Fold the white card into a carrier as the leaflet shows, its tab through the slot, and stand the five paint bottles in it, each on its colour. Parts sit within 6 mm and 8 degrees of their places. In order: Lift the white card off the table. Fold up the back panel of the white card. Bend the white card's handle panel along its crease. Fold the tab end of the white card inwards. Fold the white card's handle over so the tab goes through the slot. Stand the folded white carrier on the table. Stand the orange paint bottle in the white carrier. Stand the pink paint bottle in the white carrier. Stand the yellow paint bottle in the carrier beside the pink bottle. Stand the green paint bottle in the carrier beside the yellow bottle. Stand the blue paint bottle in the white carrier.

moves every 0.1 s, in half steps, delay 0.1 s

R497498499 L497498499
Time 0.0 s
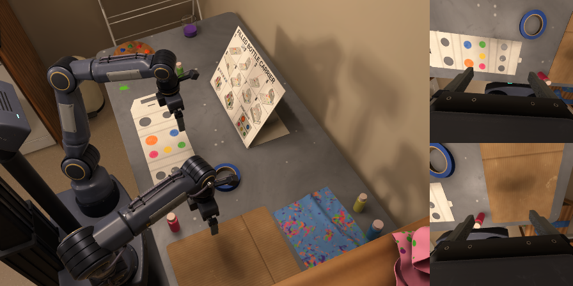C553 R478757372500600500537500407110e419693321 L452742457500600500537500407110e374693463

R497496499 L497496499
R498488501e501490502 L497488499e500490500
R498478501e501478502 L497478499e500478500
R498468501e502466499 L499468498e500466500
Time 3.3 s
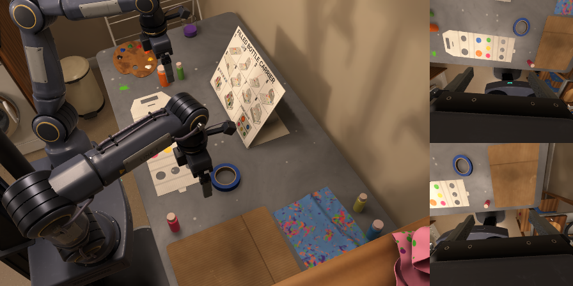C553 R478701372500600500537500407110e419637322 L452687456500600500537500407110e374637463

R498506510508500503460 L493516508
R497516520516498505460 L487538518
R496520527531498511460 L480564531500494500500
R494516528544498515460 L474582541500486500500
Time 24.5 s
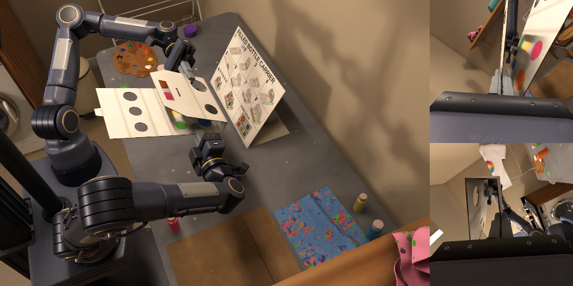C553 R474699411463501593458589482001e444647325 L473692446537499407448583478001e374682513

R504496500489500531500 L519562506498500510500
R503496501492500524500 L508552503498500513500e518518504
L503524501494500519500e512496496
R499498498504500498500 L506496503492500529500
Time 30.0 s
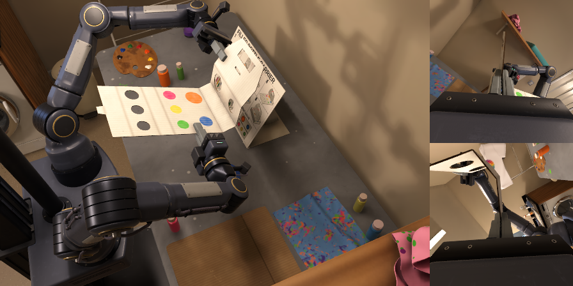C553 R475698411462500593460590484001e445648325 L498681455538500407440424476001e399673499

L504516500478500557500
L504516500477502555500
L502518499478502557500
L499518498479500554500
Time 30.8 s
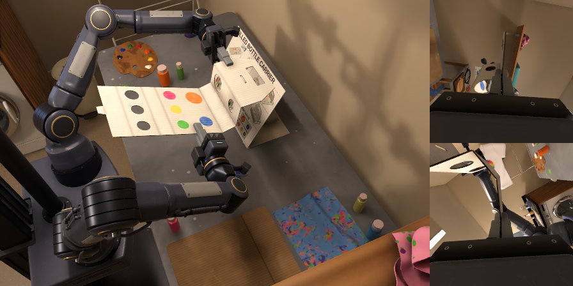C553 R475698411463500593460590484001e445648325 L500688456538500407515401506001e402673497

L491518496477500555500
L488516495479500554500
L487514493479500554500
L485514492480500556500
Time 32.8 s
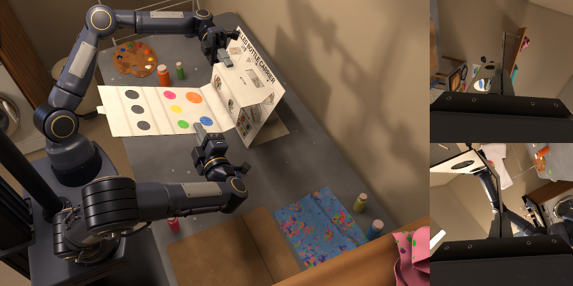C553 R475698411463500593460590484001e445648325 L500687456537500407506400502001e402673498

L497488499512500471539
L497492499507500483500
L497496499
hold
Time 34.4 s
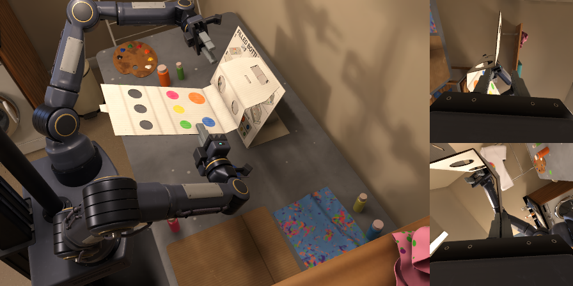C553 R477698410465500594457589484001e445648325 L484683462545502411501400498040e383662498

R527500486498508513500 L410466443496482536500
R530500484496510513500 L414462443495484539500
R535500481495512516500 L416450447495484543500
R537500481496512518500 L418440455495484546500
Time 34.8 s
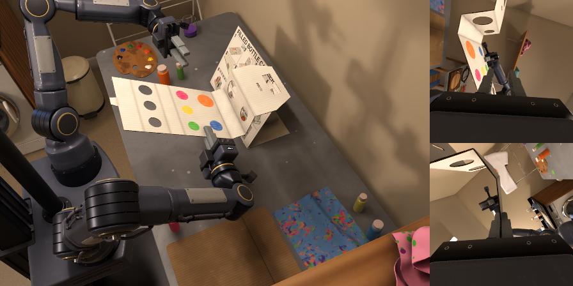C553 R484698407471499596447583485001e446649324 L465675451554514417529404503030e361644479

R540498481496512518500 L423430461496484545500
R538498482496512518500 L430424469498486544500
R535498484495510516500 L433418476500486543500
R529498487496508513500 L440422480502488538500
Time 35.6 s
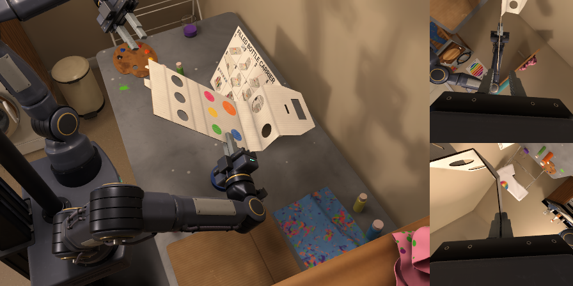C553 R497698401484500599429570489001e448650323 L445649436554541426570430512030e343635448

R511498494498504505500 L525490397498504505500
R508498494498504505500 L527498396497502504500
R506498495 L533510408499502503500
L538520426
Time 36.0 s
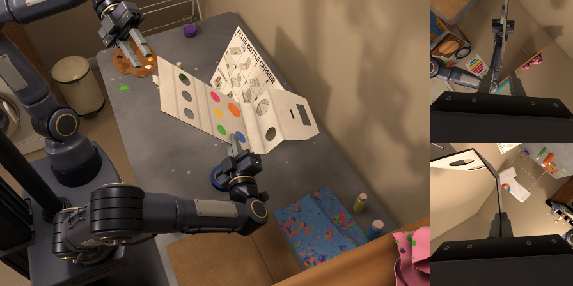C553 R499698400486500599427567490001e448650323 L451648415550543425573433510030e345636454

R500498500 L534524448
R498498501501500502500 L523520466497500499470
L510510481
R496498500500500500500 L503502492500500500500
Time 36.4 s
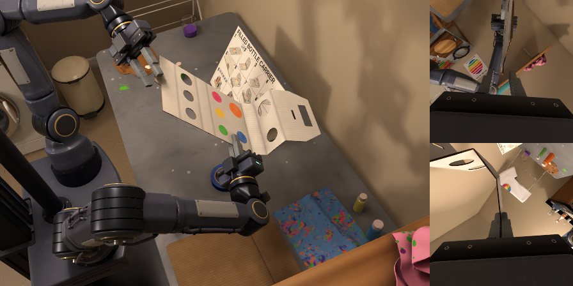C553 R500698400486500599426567490001e448650323 L457652407550542424573433511023e351637463

hold
hold
hold
hold
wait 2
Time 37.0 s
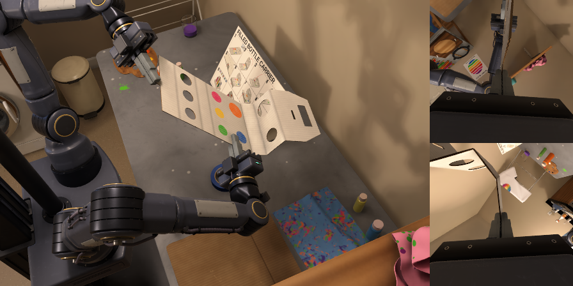C553 R500698400486500599426567490001e448650323 L457652407550543424574433510001e351637463

L496500502
L495500503
hold
hold
hold
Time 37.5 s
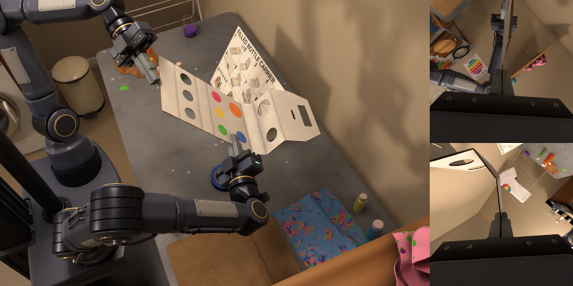C553 R500698400487501599426567490001e448650323 L457653407549542424573433511001e351637463

R499500498502500490500 L484514499498500514500
R498500496502500478500 L470530498497500529500
R498502496504500469500 L460546496495502543500
R497502495506500463500 L457556495494502553500
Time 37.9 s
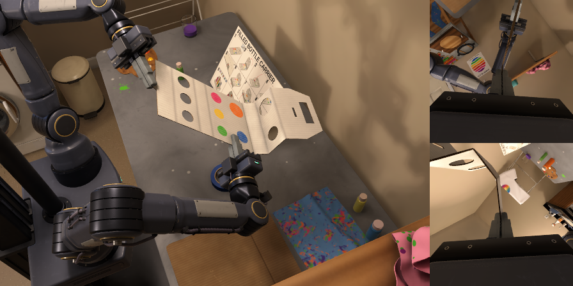C553 R500699400487501599436576491001e448650323 L452658406541548423584448511001e351637463

R498502496506500461500 L460564496493502556500
R498502496506500461500 L463570494494502557500e539516549
R497502495506500461500 L468574494494502557500e551522559
R497502495506500461500 L474576498493502556500e559526562
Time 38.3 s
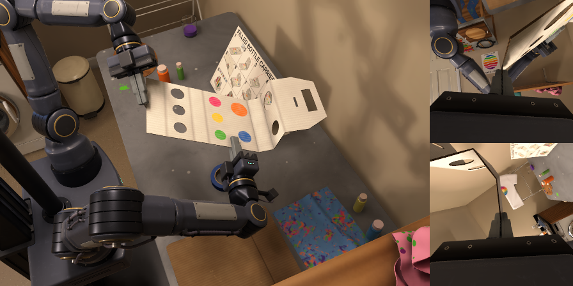C553 R500700399489501599460591495001e448651322 L445673405518557419598487512001e359640472

R498502496506500461500 L478580498493502556500e568530557
R497502495506500461500 L486582498494502557500e577536552
R497502495506500463500 L493580499494500557500e583540547
R497502495506500463500 L496580500495500555500
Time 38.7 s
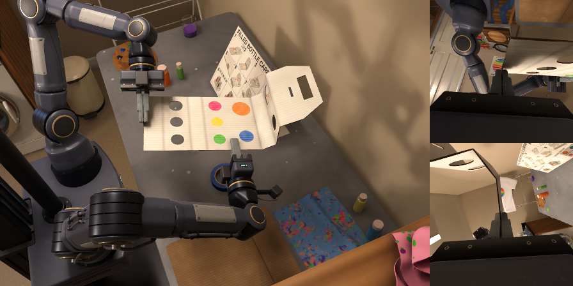C553 R500700398490501600487599498001e448651321 L443690405493555417595528510001e375648483

R496500497505498470500 L500566500495500543500
R496500497504498478500 L500550500497500529500
R496498497502498487500 L498526501500500504500
L496506500503500480500
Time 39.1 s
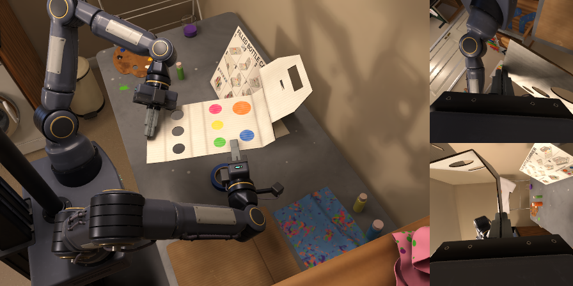C553 R500701398490500600505600500001e448651320 L443701405481550416587548509001e385653487

R496498497502498499500 L491496500505500461500
L491496500506500452500
R497498499 L491496500506500447500e432476486
L491496500504500448500
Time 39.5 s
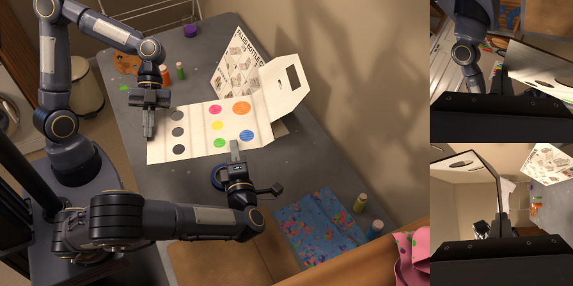C553 R500701397491500600505600501001e448651320 L442701404498557418598518510001e374648485

L489496501504500448500
L489496501506500447500
L488498499505500445500
L488500499504500448500
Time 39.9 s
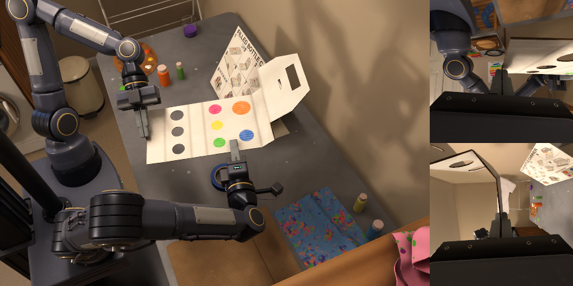C553 R500701398490500600505600500001e448651320 L440700404520556420597480510001e359642477

L488502499505500450500e437452366
L490502498506500452500e452458351
L492500497505500457500e467478389
L493498499504500469515
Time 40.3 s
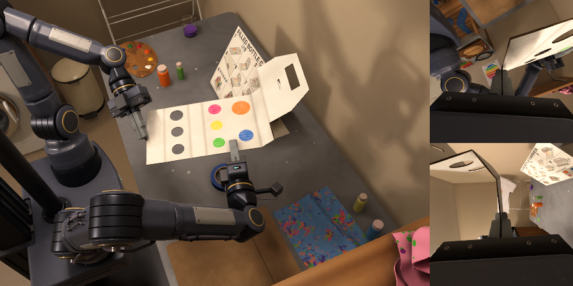C553 R500701397490500600505600501001e448651320 L439701404539549422584447509001e348635452

L495498503502500483500
hold
hold
hold
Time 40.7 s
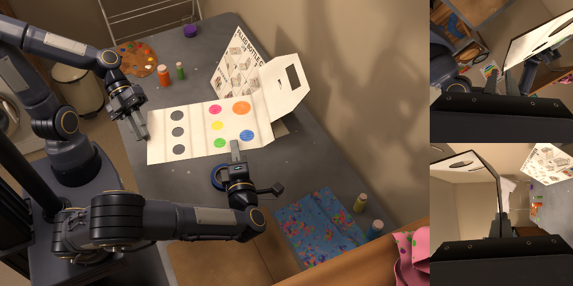C553 R500701397490500599505600501001e448651320 L439701404542546422580441509016e346635448

hold
hold
hold
R496498502
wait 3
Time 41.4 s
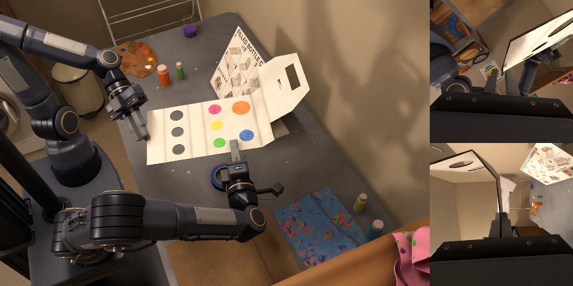C553 R500701398490500599505600501001e448651320 L439701404542546422580441509016e346635448

L487488518
L475476538
R496498500 L462462561
R496498502 L454454576e481504433
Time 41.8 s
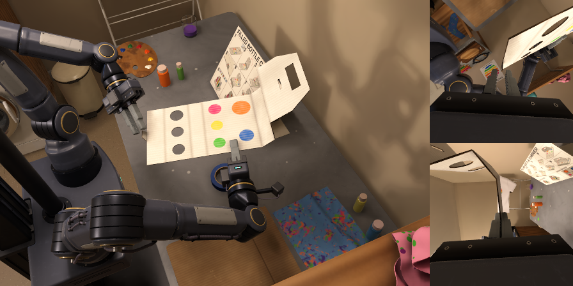C553 R500701398490500599505600501001e448651320 L435697412543546422580441509016e342635438

R497498504499500498500 L450454582e491504448
R497496504 L455460578497500504500e500502473
R496496505 L468476560490498516500
R496496505501500497500 L483494541484494531516
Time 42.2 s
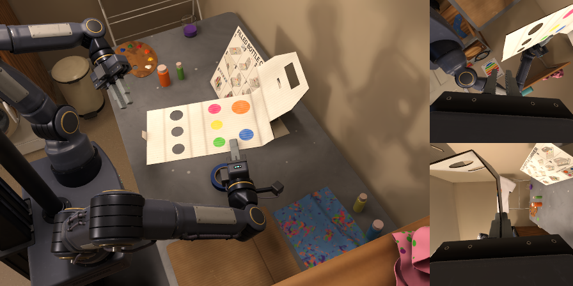C553 R500701398490500599506600500001e448651321 L427689427541546422583445511016e342635432

L496508527480492544500
R497496504501500497500 L505518518477492551500
R496496505 L509522513474492554500
R496496505501498497500 L508520511474490554500
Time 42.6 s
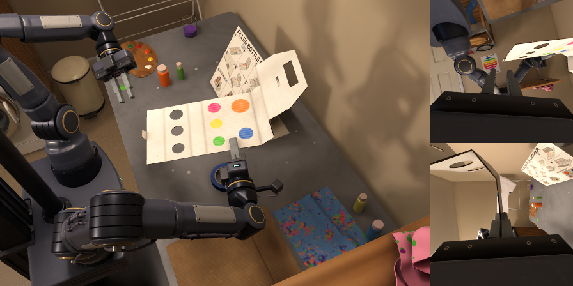C553 R500700399489500599507600501001e448651321 L428692431530545416595479522032e347634446

R496496505 L506520512475490551500
R496496505501498497500 L508518511475490551500
R496496505 L508518511474490554500
R496496505501500497500 L511518512475490551500
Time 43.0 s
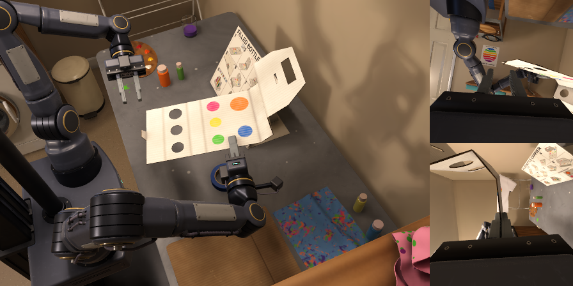C553 R499700400488500599509600501001e448651321 L430696434519539410593521529032e352638465

R495496503500500496500 L511518512473490552500
R496496502 L511516512473490552500
R497496504501498497500 L511516512474490554500e529540573
R497496504 L511516512474492554500
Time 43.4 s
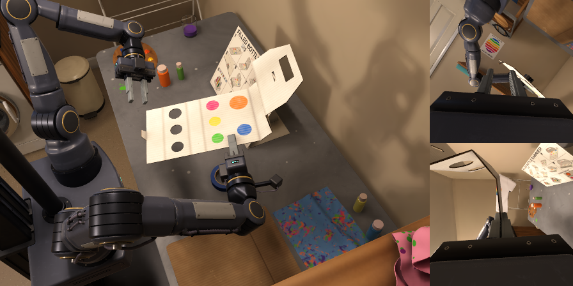C553 R499699401488500599511599501001e448651321 L433700437513527404575560527032e358646482

R496496505501498497500 L514514513475492551500
L515514512475492551500
R496496502 L515514512473490552500
R496496502499500498500 L515514510473490552500
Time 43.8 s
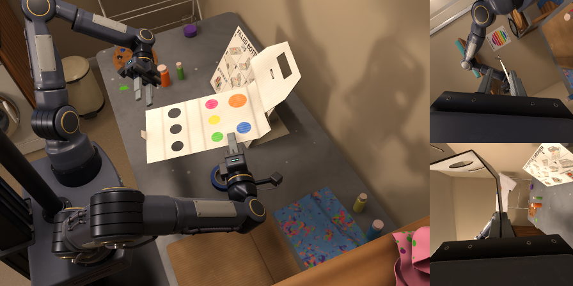C553 R499699402487500599512599502001e448651321 L437703440511512401545588516032e365653492

L514512502474492550500
L515510490479494542500
R497498499502500499500 L514508466485496528500
L512502446493498513500
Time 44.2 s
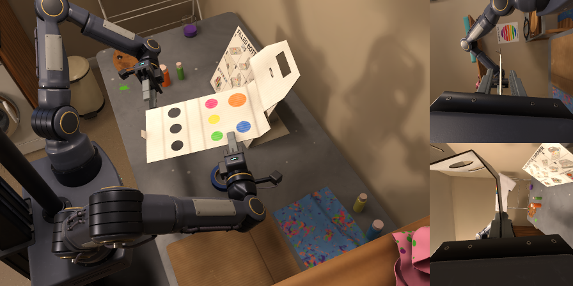C553 R499698402487500599513599501001e448651322 L440706438513501401516599503032e370658497

R497498499 L510500441498498505500e514504502
L505500450501500502468
L501498472500500500500
L498498492
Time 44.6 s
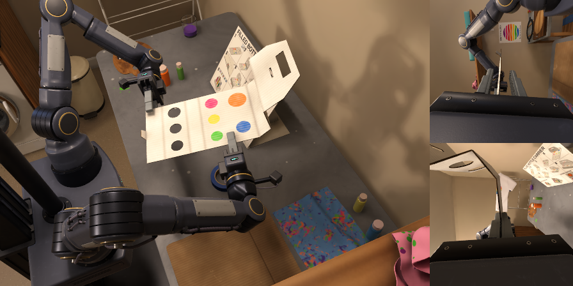C553 R499698402487500599513599502001e448651322 L442706428513500401513599502032e373658497

hold
hold
hold
hold
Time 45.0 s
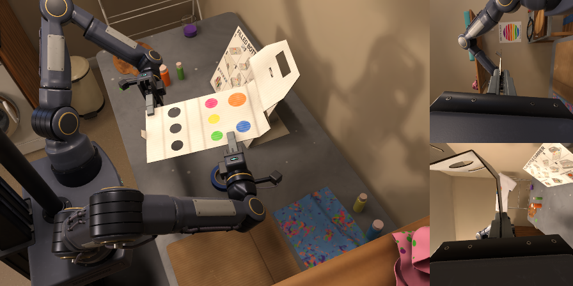C553 R499698402487500599513599502001e448651322 L442706428514500401513599502001e372658496

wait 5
R499498498
hold
hold
R499498498498500505500 L497492499502500486500
R499498498498500513500 L497486499505500470500
R499498498499500519500 L499480498507500458500
